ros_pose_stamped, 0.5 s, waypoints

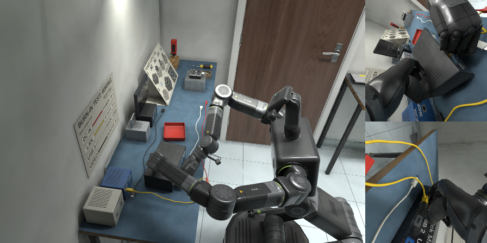R 555 89 38, 71 -9 -70, 6 100 -7, 3, tips 22 34 107, 18 58 109, 6 45 62, -10 43 56, -22 42 51. L 661 114 83, 34 -5 -94, 11 99 -1, 11, tips 17 -28 106, 17 -66 108, 6 -44 74, -10 -40 66, -22 -39 59. Base. Camera 415 1005 1112, 11 -78 -62, -99 -15 2
right_pose: {position: {x: 0.5552, y: 0.0886, z: 0.0384}, orientation: {x: 0.016, y: 0.922, z: -0.043, w: 0.386}}
right_gripper: {position: 0.0032}
right_thumb: {thumb_x: 0.0222, thumb_y: 0.0336, thumb_z: 0.1065}
right_index: {index_x: 0.0181, index_y: 0.0584, index_z: 0.1089}
right_middle: {middle_x: 0.0064, middle_y: 0.0452, middle_z: 0.0625}
right_ring: {ring_x: -0.0099, ring_y: 0.0433, ring_z: 0.0561}
right_little: {little_x: -0.0219, little_y: 0.0422, little_z: 0.0507}
left_pose: {position: {x: 0.6607, y: 0.1144, z: 0.0830}, orientation: {x: 0.054, y: 0.983, z: -0.016, w: 0.174}}
left_gripper: {position: 0.0114}
left_thumb: {thumb_x: 0.0168, thumb_y: -0.0284, thumb_z: 0.1063}
left_index: {index_x: 0.0174, index_y: -0.0659, index_z: 0.1076}
left_middle: {middle_x: 0.0064, middle_y: -0.0437, middle_z: 0.0738}
left_ring: {ring_x: -0.0099, ring_y: -0.0404, ring_z: 0.0655}
left_little: {little_x: -0.0217, little_y: -0.0387, little_z: 0.0594}
base: {forward: 0.0000, left: 0.0000, turn_left: 0.000}

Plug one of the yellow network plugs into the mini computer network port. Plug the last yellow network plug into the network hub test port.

right_pose: {position: {x: 0.5561, y: 0.0866, z: 0.0362}, orientation: {x: 0.017, y: 0.922, z: -0.048, w: 0.385}}
right_gripper: {position: 0.0000}
right_thumb: {thumb_x: 0.0234, thumb_y: 0.0558, thumb_z: 0.0920}
right_index: {index_x: 0.0228, index_y: 0.0373, index_z: 0.0953}
right_ring: {ring_x: -0.0100, ring_y: 0.0433, ring_z: 0.0562}
right_little: {little_x: -0.0216, little_y: 0.0421, little_z: 0.0504}
left_pose: {position: {x: 0.6608, y: 0.1144, z: 0.0761}, orientation: {x: 0.057, y: 0.983, z: -0.011, w: 0.175}}
left_gripper: {position: 0.0136}
left_thumb: {thumb_x: 0.0173, thumb_y: -0.0274, thumb_z: 0.1073}
left_index: {index_x: 0.0165, index_y: -0.0693, index_z: 0.1114}
left_middle: {middle_x: 0.0064, middle_y: -0.0438, middle_z: 0.0734}
left_ring: {ring_x: -0.0100, ring_y: -0.0404, ring_z: 0.0654}
left_little: {little_x: -0.0215, little_y: -0.0387, little_z: 0.0594}
